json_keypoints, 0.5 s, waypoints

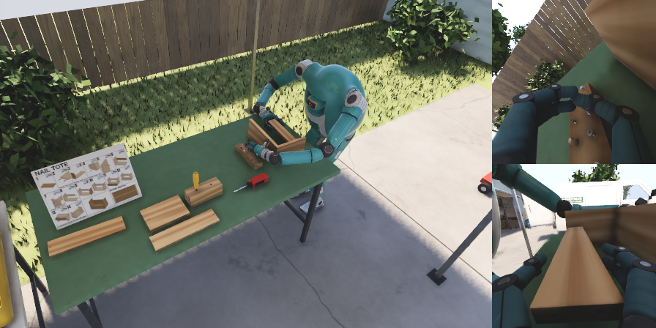R 359 -84 68, 3 100 -1, 100 -3 0, 82, tips 0 -50 146, 12 49 147, -12 49 146. L 628 -18 77, 13 -98 -18, -69 4 -73, 0, tips 0 7 129, 12 -3 130, -12 -4 131. Base. Camera 1525 1253 1359, -42 -60 -68, -84 53 5
{"right": {"points": [355.3, -203.9, 68.7, 307.6, -82.4, 68.1, 409.9, -85.4, 67.8], "thumb": [0.0, -50.4, 145.7], "index": [11.5, 49.1, 146.8], "middle": [-11.5, 48.9, 146.5]}, "left": {"points": [612.7, 99.2, 98.7, 621.1, -17.5, 70.2, 634.8, -18.4, 84.8], "thumb": [0.0, 6.9, 129.2], "index": [11.5, -2.7, 130.0], "middle": [-11.5, -4.3, 130.6]}, "base": [0.0, 0.0, 0.000]}

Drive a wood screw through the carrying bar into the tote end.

{"right": {"points": [356.4, -203.8, 68.8, 307.7, -82.8, 68.0, 410.3, -85.0, 67.9], "index": [11.5, 49.5, 146.7], "middle": [-11.5, 49.5, 146.7]}, "left": {"points": [615.0, 98.0, 104.5, 621.7, -15.8, 65.6, 636.4, -17.9, 79.7], "thumb": [0.0, 5.0, 127.3], "index": [11.5, -1.4, 129.2], "middle": [-11.5, -1.9, 129.5]}, "base": [-0.6, 0.0, 0.000]}
